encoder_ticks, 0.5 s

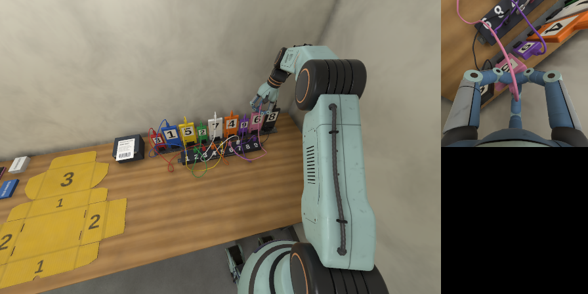R joints 19 48 60 19 71 -49, 596 -132 940, 0 29 -96, 92 37 11, 0, tips 0 -10 131, 6 2 130, -5 7 130. Torso joints 270. Base. Camera 42 193 1509, 56 -14 -81, -24 -97 0
2259,2590,2733,2269,2857,1491,0,0,-10,131,6,2,130,-5,7,130,270,0,0,2048

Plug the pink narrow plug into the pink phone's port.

2260,2606,2726,2275,2853,1484,7,0,6,120,-13,-7,112,13,-8,112,270,0,0,2048
